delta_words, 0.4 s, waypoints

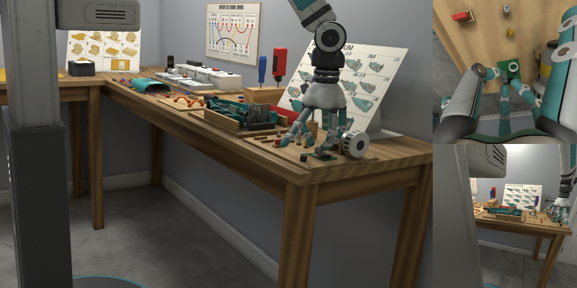R 264 284 1057, 0 100 0, 80 0 -60, 25, tips 0 -21 146, 112 -37 129, 12 16 146, -12 17 147, -113 -37 129. Base. Camera 1179, 1 27 96, 100 -4 0

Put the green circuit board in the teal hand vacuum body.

R down 10 tipaway 0 close 1t500501500i500500500m499499500r501499500l500500500 B500500500
